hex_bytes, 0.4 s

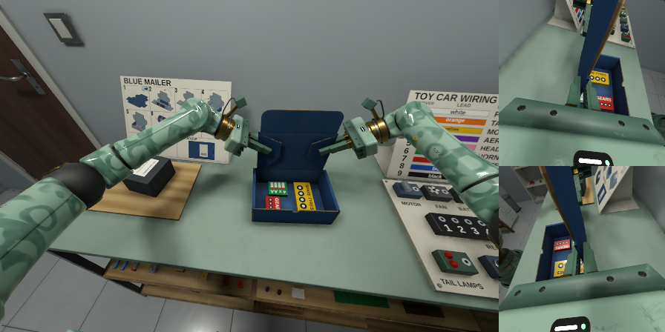R 214 349 409, -88 48 4, 2 -4 100, 7. L 50 352 415, 86 50 -2, -5 4 -100, 7. Base. Head 8 46. Camera 1320, 0 72 70, 100 0 0

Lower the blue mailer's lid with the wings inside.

7F978B80274B7FE6D8F017FC87E7FF8AF809922FF2800800800800800
